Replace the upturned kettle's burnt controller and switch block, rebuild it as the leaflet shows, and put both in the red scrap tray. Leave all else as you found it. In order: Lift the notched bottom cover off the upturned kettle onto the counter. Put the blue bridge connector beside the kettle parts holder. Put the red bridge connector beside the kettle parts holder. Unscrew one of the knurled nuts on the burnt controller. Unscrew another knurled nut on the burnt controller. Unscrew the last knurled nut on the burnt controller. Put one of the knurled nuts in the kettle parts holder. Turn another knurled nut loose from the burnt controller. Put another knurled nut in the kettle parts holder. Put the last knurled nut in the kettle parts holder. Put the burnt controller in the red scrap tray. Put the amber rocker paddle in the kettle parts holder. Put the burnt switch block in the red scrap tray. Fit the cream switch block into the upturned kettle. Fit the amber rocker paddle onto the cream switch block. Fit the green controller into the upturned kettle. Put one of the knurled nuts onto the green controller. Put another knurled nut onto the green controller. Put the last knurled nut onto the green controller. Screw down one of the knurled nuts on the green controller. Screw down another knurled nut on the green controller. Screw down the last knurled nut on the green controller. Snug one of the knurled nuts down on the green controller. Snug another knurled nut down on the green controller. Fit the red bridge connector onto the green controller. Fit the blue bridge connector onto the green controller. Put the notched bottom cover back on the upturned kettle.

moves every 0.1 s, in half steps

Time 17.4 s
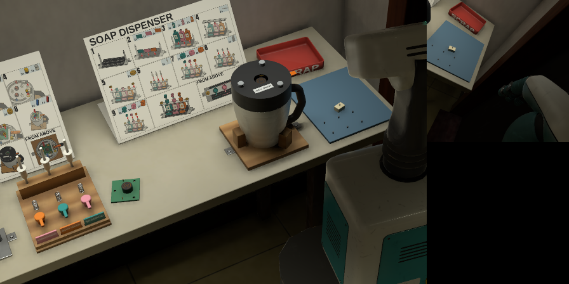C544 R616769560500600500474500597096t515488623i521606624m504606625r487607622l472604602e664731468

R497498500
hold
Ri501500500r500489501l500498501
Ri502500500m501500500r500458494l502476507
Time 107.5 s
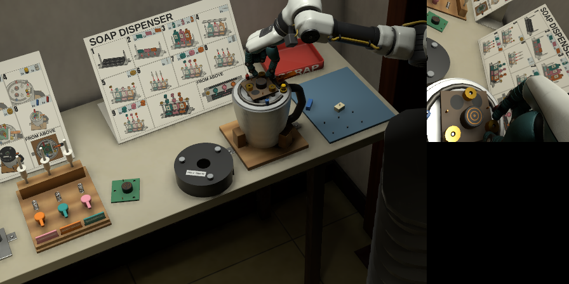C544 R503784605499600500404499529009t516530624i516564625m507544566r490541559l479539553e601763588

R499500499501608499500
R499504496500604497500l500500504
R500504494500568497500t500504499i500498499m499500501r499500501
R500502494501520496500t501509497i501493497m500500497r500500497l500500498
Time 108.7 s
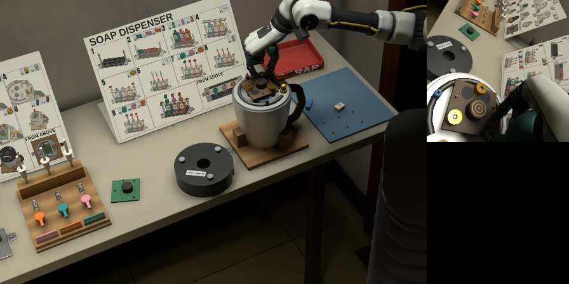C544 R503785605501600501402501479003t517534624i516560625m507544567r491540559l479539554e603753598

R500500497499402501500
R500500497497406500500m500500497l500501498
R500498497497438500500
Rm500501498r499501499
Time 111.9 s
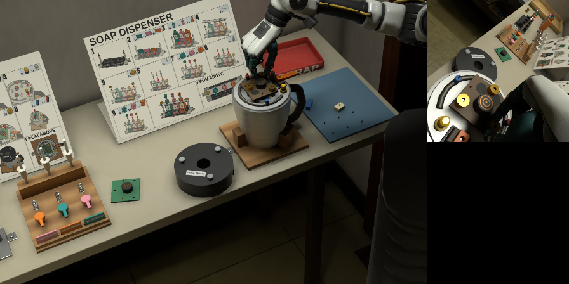C544 R503785605500600501420500440004t517533624i516560625m506544565r490541557l478541552e596751599

R500496497497466500500t500499500i500501500m500500502r500499502l500499501
R500496497500516500500t500498500i500503500m500500502
R501494499500560500500t500498500i500503500
R503492497500584500500
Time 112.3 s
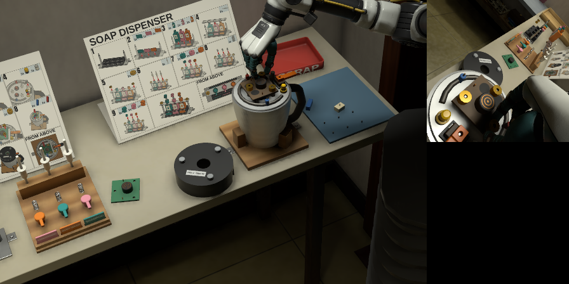C544 R503785606500600500417500443008t517531624i516562625m506544567r490540559l478540553e597751600

R501492496500594500500
R500494494500596500500
R499498496500598500500
R497498497501602501500
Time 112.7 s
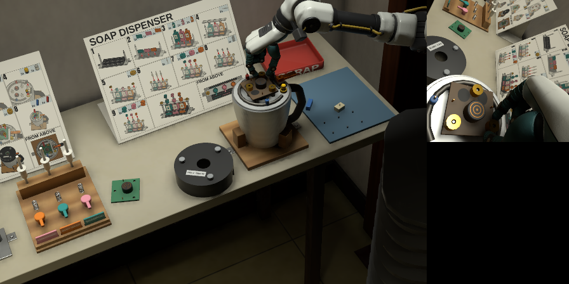C544 R503784605500600500400500506008t517530624i516563625m506544567r490540559l478540553e604757595

R497498497501606501500t498503500i500497500m500499507r500500507l501499507
R497500497501608499500t498503501
R500504497500610497500i500496500m500500506
R500504494500582497500t500502499i500498499
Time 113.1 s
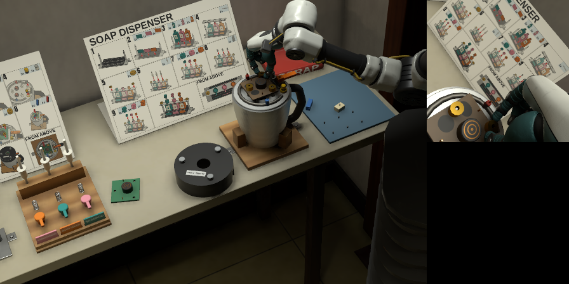C544 R503785606499600500431500572006t515531625i516561625m506543573r490540566l479539559e590773570

R500502494500536497500t501507498i501493498m500500499r500501498l500501498
R499502499501478496500t502511496i502488496m500500497r500500497
R500500500501428499500t502512496i502488496l501500497
R501498499500400500500t502514496i502488496m500500497r500500497l501500497
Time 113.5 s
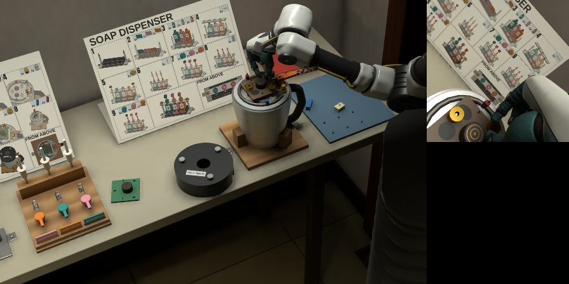C544 R503785605500600500427500569004t516532624i516559625m506544571r490540564l479539557e590773571

R503498497500392500500t500514496m500500497r500500497
R501498496499394499500m500500497r500500497l500500498
R500498494499396499500t498513496m500500497r500500497l500500498
R500500497497400500500t498512496i502487496m500500497l500500498
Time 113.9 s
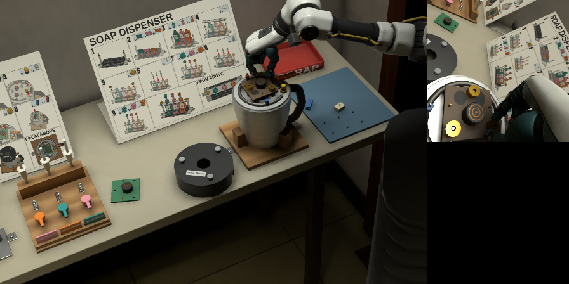C544 R503785605501600501400501502003t516534624i516560625m506544568r491540560l479539554e603757594

R500498497499402501500m500500497r500501497l500501498
R500498497499402501500
R499500499497402500500t499510497i501488496m500500498
R499498499497430500500t500505499i501494498m500500499r500500501
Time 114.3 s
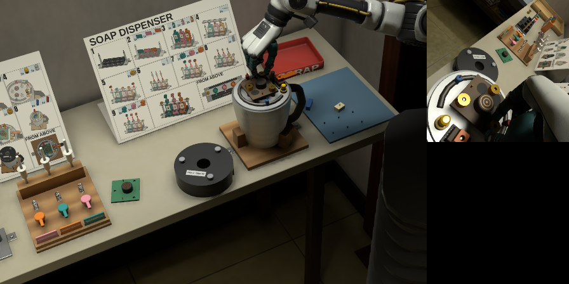C544 R503785605500600501421501439003t516534624i516560625m507544565r491541557l479540552e595751599

R500496497499472501500t500499500i500501500m500500501r500499501l500499501
R500496497500522500500t499498500i500503500
R501494499500562500500t499498500i500504500
R503492497500586500500i500502500
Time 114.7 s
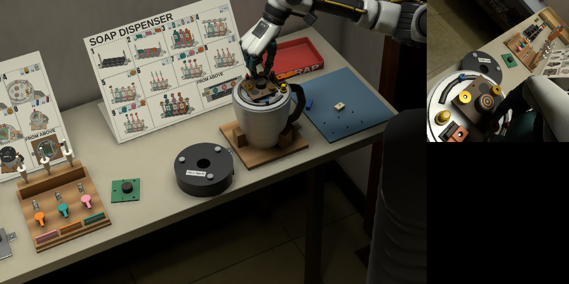C544 R503785606500600500417500444007t516531624i516563625m507544566r491540559l479539553e597751600

R501492496500594500500i500501500
R500496494500598500500
R497498494500598500500
R497498497500602500500t500499500i500501500m500500502r500500502l500500501
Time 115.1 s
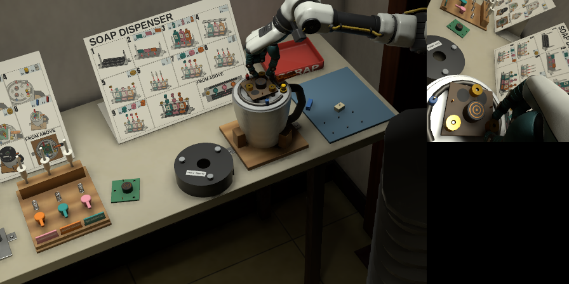C544 R503784605500600500400500508008t516530624i516564625m507544566r491540559l479539553e604757594

R497498497500606500500t499504500i499497500m500500508r499501507l500500506
R499500499501608499500
R500504497501610499500i500496500
R500504494501578499500t500502499i500499499r500500502
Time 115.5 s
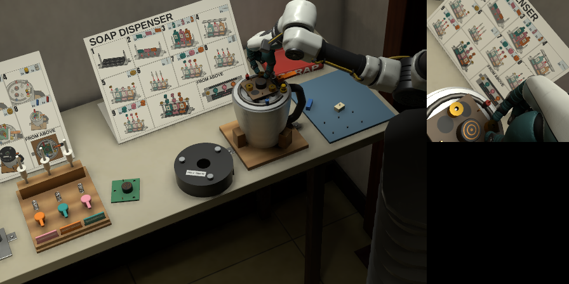C544 R503784606499600499432500573006t514532625i515561625m507544574r490541565l478539559e589773570

R499502493500532497500t501507498i501495498m500500499r500500499l501500499
R499500499501472496500t502511496i502489496m500500497r500500497l501500497
R500500500501424499500t502513496i502487496
R501498499500398500500m500500497r500500497
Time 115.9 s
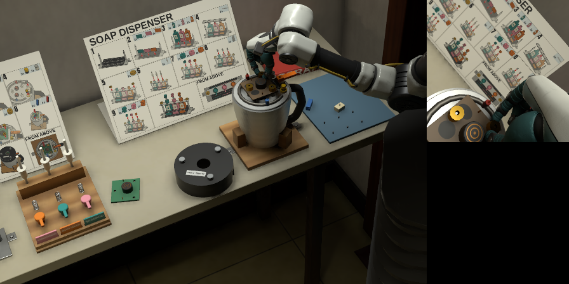C544 R503785605500600500426500567004t515532624i516559624m507544571r490540563l479539557e591773572

R501498496500392500500t501514496i502491497m500500497r500500497l501500498
R501498496499392499500t500513496i502490497m500500497l501500498
R499498496499398499500m500500497r500500497l500500498
R500498497497400500500t499512496m500500497l500500498
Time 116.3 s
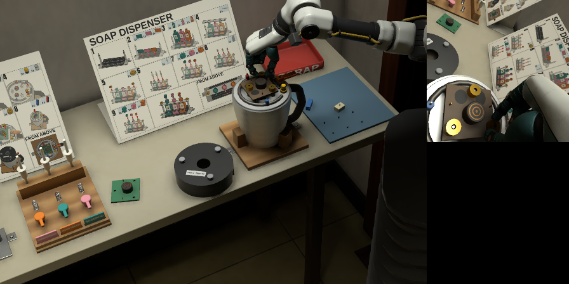C544 R503785605501600501400501500003t516534624i516561625m507544568r490540560l479539555e603757595

R500498497499402501500i501488496m500500497r500501497l500500498
R499498499499402501500
R497498497497402500500t500509497i502490496m500500498
R499496496497434500500t500504499i501496499m499500500r500499500
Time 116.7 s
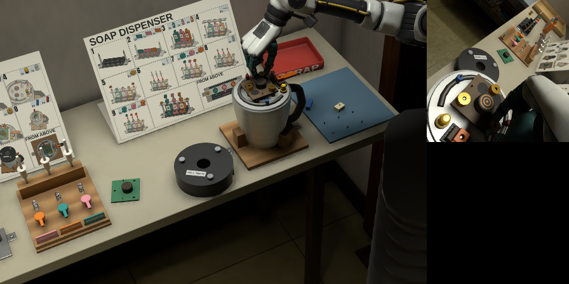C544 R503785605500600501422501438003t516534624i516560625m507544565r490541558l479539553e594751599

R499496496499476501500t500499500i500501500m500500501r500499501l500500501
R500494497500526500500t500498500i500504501
R501494499500566500500i500503500
R503494497500588500500
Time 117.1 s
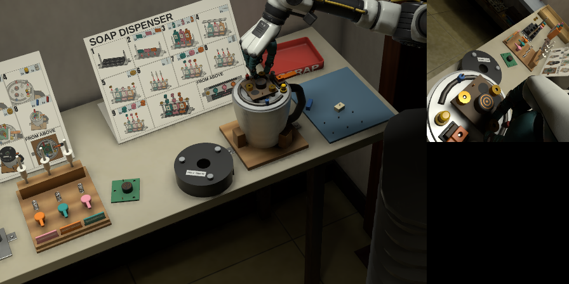C544 R503785606501600500416501446008t516531624i516563625m507544566r490540559l478539553e597751600

R501494496500594500500
R500494494500596500500
R499496496501600501500i500499500
R497498497501604501500t499499500i499500500m500500502r500500502l500500502
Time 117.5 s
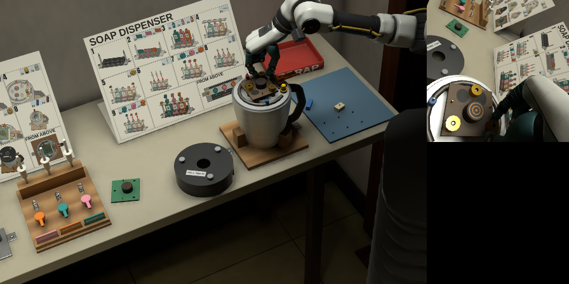C544 R503784605500600500400500509008t516531624i516564625m507544566r490540559l478539553e603758594

R497500497500606500500t499503501i499498501m499499508r500500507l500500506
R497502497500608500500
R500504497501608499500t500499500i500497500
R500504494501574496500t500503499
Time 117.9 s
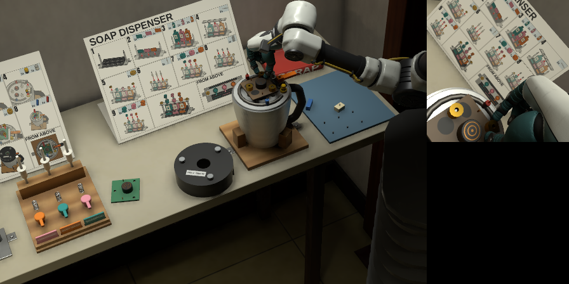C544 R503785606499600500433499575006t515531625i515562626m506543574r490540565l478539559e589774569

R500502494501526496500t501508497i501494497m500501499r500501499l501500499
R499500499500468497500t502513496i502489496m500500497r500500497l501500497
R501498501500422500500t502514496i502488496
R503498500500396500500m500500497r500500497
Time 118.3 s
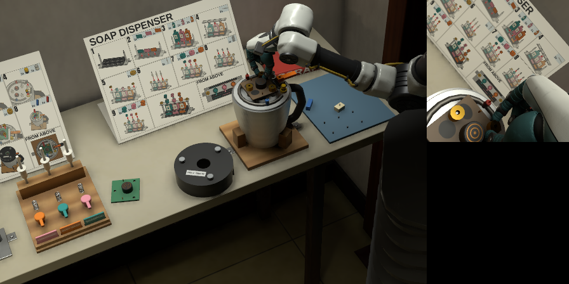C544 R503785605500600500425500567004t516533624i516559624m506543572r490540563l479539557e591773573

R501498496500390500500i501491497m500500497r500500497l500500498
R500498494500392500500t498513496i501490497m500500497l500500498
R499498496499398499500m500500497r500500497l501501498
R500498497497400500500i502488496m500500497r500500497l501501498
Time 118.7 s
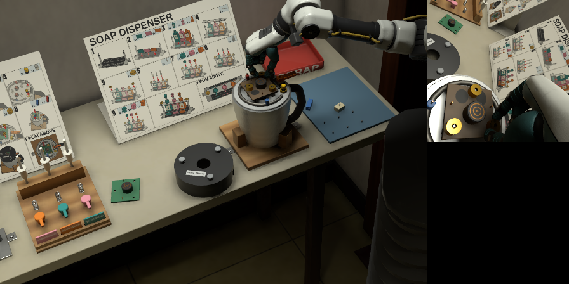C544 R503785605501600501400501498003t517534624i516561625m506544568r491540560l479540555e603756595

R499498499497402500500
R499498499499402501500m500500497r499501498l500500498
R499498499499404501500
R499498496499434501500
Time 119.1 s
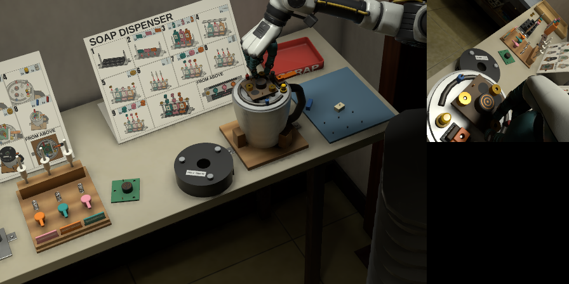C544 R503785605500600501423501436003t516534624i516561625m506544565r490541558l479540552e594751599

R499498496499470501500t498511496m500501498r500501499l500501499
hold
hold
R500496497499504499500t499510497i502491497r500501499
